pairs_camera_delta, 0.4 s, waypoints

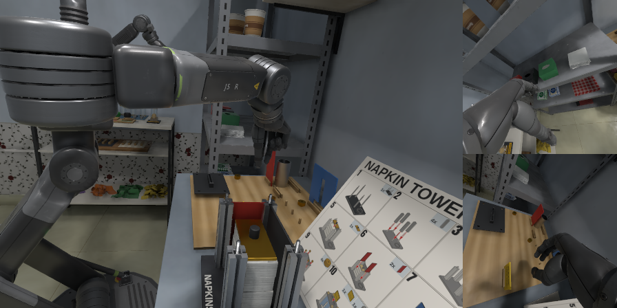R 73 15 603, -7 93 35, 40 -29 87, 20, tips 15 29 124, 23 64 125, 6 65 125, -10 41 64, -22 40 58. L -324 -411 1210, -9 95 30, -88 6 -46, 96, tips 15 12 123, 21 -106 124, 4 -106 125, -13 -107 122, -28 -104 102. Base. Camera 399, 9 -95 -30

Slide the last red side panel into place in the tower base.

R: position x=+38 y=-35 z=+147 rotation rx=-1.9 ry=+23.7 rz=+6.2 grip=+1 thumb thumb_x=+0 thumb_y=+0 thumb_z=+0 index index_x=+0 index_y=+0 index_z=+0 middle middle_x=+0 middle_y=+0 middle_z=+0 ring ring_x=+0 ring_y=+0 ring_z=+2 little little_x=+1 little_y=-1 little_z=+2 | L: position x=+0 y=+0 z=+1 | base forward=+0 left=+0 turn_left=+0.0
